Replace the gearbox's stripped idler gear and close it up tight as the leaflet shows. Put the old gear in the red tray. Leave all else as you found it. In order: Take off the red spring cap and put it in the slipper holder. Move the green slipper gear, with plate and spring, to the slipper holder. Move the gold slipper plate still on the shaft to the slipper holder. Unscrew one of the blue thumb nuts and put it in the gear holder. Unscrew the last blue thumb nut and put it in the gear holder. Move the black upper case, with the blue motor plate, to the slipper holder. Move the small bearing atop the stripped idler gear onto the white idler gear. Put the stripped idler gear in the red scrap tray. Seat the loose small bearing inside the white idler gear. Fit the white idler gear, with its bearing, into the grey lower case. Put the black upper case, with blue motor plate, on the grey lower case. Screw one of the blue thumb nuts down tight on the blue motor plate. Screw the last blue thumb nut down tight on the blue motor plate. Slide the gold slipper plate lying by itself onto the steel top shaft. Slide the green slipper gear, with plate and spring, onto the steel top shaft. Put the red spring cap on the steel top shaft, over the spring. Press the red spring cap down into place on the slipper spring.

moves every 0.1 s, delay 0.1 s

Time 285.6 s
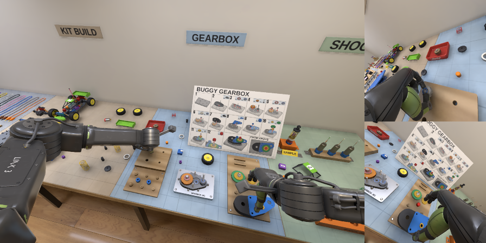C541 R560628312500600500520500598084t515497625i524596625m506597625r490540566l479539560e625558262 L459650373496600506555508417005t518467606i518440607m507455563r490458557l478458551e414571314

L500488499
L500490499
L500492500
hold
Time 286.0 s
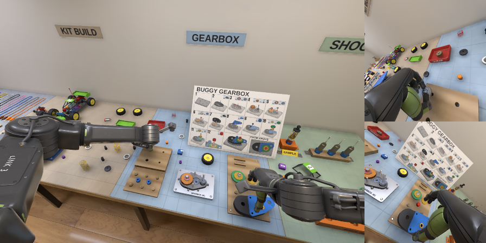C541 R560628312500600500520500598084t515497625i524596625m506597625r490540566l479539560e625558262 L459646374495600506555508417004t517467606i518441607m507455562r490457556l478458551e413569314

hold
hold
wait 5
Lt501493496i501505498
hold
